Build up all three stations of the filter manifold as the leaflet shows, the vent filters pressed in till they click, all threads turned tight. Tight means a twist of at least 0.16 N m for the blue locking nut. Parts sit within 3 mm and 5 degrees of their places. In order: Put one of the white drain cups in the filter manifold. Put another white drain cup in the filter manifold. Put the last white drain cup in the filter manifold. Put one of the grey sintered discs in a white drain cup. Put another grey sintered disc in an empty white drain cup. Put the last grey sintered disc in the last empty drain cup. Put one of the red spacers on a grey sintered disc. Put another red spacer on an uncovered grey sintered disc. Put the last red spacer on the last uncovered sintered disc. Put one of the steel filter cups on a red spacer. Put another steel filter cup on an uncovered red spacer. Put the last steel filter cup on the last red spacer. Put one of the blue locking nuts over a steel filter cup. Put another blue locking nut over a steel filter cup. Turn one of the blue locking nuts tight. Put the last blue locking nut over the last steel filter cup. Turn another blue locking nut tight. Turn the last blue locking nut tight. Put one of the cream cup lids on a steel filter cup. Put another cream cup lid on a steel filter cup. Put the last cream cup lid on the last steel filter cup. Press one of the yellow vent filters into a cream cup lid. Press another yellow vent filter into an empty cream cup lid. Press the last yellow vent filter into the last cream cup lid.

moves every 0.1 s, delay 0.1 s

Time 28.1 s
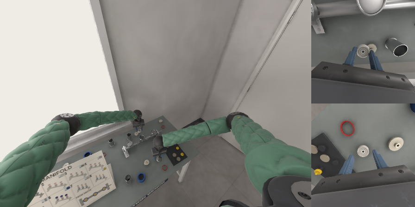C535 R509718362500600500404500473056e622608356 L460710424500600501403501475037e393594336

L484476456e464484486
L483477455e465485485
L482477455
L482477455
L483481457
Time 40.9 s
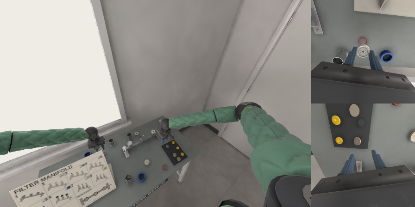C535 R523705391500600500433500425050e630592359 L390706373500600500408500462037e330574287

R532508467500481500500 L553488517500502500500
R530508468500482500500 L551488516500502500500
R531509467500482500500e518496487 L552488517500502500500e532503537
R530510469500482500500 L551489517501502500500
R529512470500482500500 L552488518501503500500
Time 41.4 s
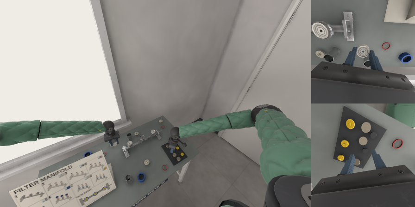C535 R540710374500600500463500407050e644589349 L418700383500600500406500465037e342575304

R526514472500483499500 L551489517
R519514479500486499500 L551489517500502500500
R511512487499490500500 L550489517500502500500e540505532
R505508493500494500500 L551489517500503499500e541503531
R501505496500497500500 L551488517
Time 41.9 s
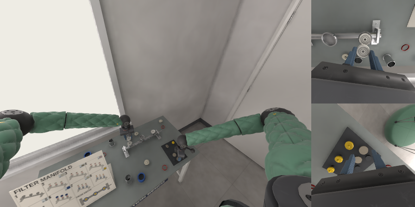C535 R551718363500600500488500401050e651589342 L446695393500600500405500469037e359576321

L547492515501502500500
L545495514501502500500
L533501510
R499498499 L519505506500501500500
L509506502
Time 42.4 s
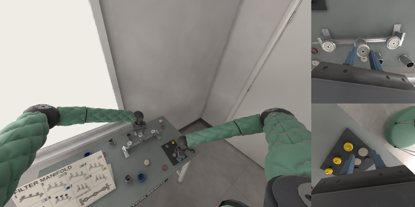C535 R550719362500600500490500401050e650590342 L469693401500600500404500473037e379579333

L503504500
L499501499
hold
hold
hold
hold
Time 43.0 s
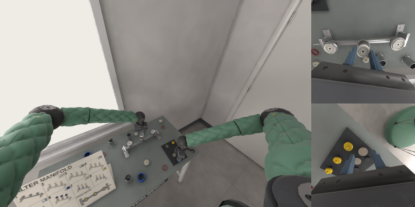C535 R550719362500600500490500401050e651590342 L470695402500600500404500473037e380580334

hold
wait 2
L498499498
R497498498 L497499498
hold
L499499498
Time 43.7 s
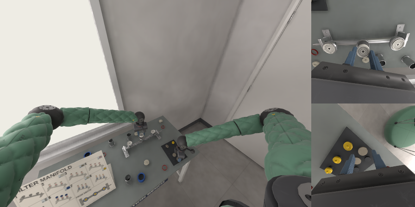C535 R550719362500600500490500401050e650590342 L470695401500600500404500473037e380580333

hold
hold
R500503499 L500503499
R500507499 L500509499
R500510499 L500512499
R500512499 L500511499
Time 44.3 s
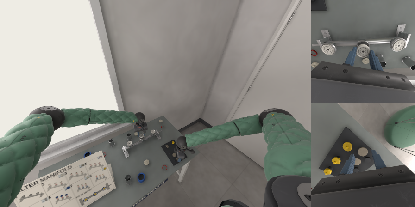C535 R550721362500600500490500401050e650591342 L470698401500600500404500473037e381581334

R499510499e491505507 L500510498
R499505499501500500460 L499509498
R499500499501501500460 L499509498
R500499498500501500460 L499512498
R500499499500500499467 L499514498
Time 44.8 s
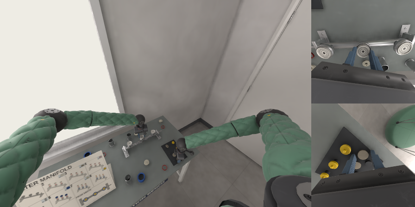C535 R550725362500600500489500401033e648593343 L470703402500600500404500473037e382585334

R500499500500500499500 L499515498
hold
hold
L499510498
R499499500 L499504498
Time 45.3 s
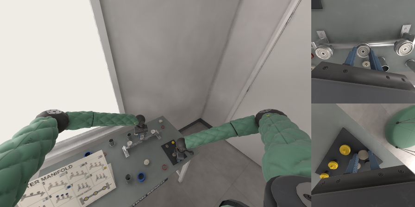C535 R550725364500600500489500401030e647593346 L470704403500600500404500473037e383586336

L499500498
L499496498
hold
hold
hold
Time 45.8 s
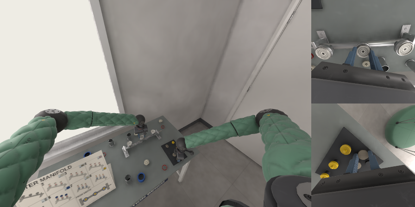C535 R550725363501600500489500401030e648592344 L470703401500600500404500473037e382585333

hold
hold
R498492498500501500500 L499496498500500500513
R494485499500503500500
R479479503500508500500
R463479506500513500500 L499497498
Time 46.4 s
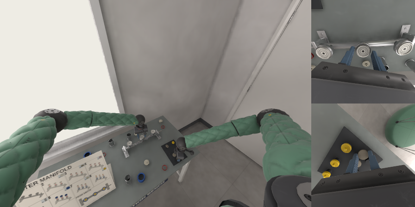C535 R549722362500600500487500401030e648591343 L470703401500600500404500473050e382585333

R453481509500515500500e468509524 L498493499e505498502
R448483511500516500500e463510526 L494486498500500500506
R446484511500516500500e460512525 L481481492
R446485510500516500500e458513524 L466479485
R446484509501517500500e458513522 L454479481
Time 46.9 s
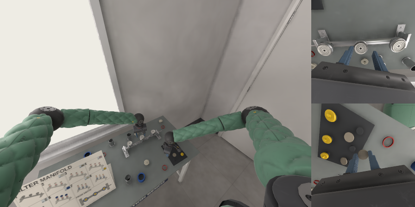C535 R525713368500600500460500408030e633596353 L466698400500600500404500473056e378580332

R447484510501517500500e458513520 L451483478
R447484510500516501500e458512518 L450485479
R448485510500516501500e456511517 L450487479
R448485511501517500500e453512516 L448486480
R448485511501517500500e451509516 L449486479
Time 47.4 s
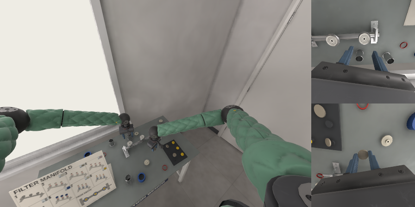C535 R496705374500600500433500425030e613601364 L441689390500600500404500473056e356571318

R447485510500516500500 L449486479
R448485510500516500500 L449486480
R448485510501516500500 L450487479
R448486510501516501500e449507508 L450486479e474491467
R452489509500515501500e450506506 L451485480e476490468
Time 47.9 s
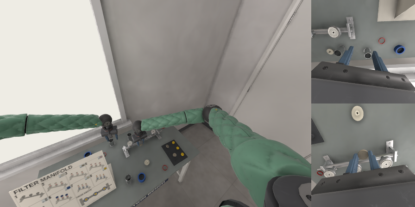C535 R468697381501600500413500450030e589606371 L413682379500600500404500473056e337564298

R456492509500514500500e452509503 L451486479e477492466
R468499507501511500500e462511500 L451487479e479494466
R479504504501507501500e472508499 L451487480e481495466
R492505502500504501500 L456492482e485497471
R498504500 L461496483
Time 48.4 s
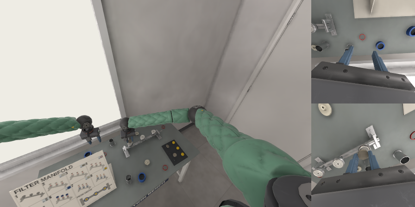C535 R448696385501600500404501471030e570609373 L387676368500600500404500473056e324558276

R501501499500501500500 L476503489
L488507495
L496506498
hold
hold
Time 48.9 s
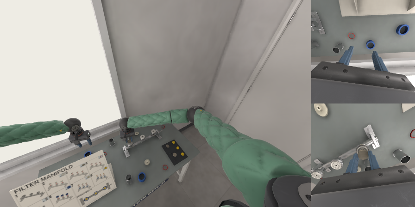C535 R446697386500600500404500473030e569609373 L373677363500600500404500473056e319558267

hold
hold
hold
R502499500 L502498499
R503499500 L503498500
R504499500 L504498500
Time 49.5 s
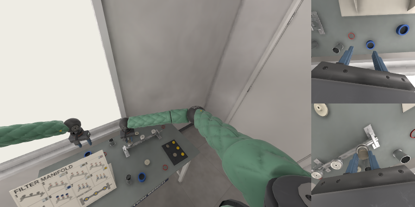C535 R447697386501600500404500473030e569609373 L374677363500600500404500473056e319558267

L503498500
hold
R501498499
hold
R501500499
R500505499
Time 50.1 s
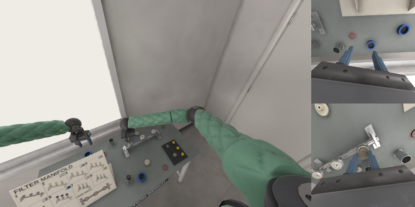C535 R447697386500600500404500473030e569609373 L374677364500600500404500473056e319558268

R500508499
R501509500
R501509499
R501508499
R502507499
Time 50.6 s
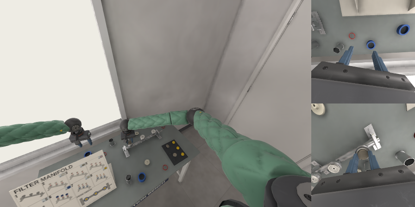C535 R447702386501600500404500473030e568612372 L374677364500600500404500473056e319558268

R502509499
R501511499
hold
R501509499
R502504499e495501499
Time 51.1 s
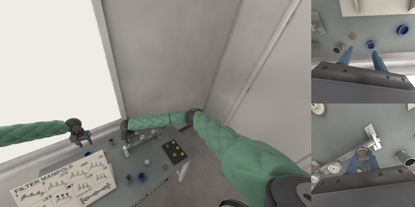C535 R446702387501600500404501473030e567612373 L374677365500600500404500473056e319558269

R502501499
hold
hold
hold
R501501499
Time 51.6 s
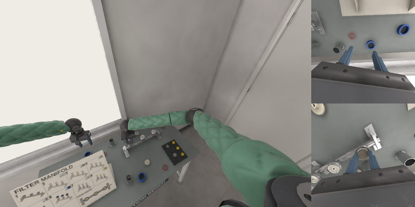C535 R447702386501600500404501473030e568612372 L374677364500600500404500473056e319558268

hold
hold
R501501499500500501513 L506504501500503500500
R501500499 L511510504500506500500
L518519509500511500500
R502497500 L524528512500515500500
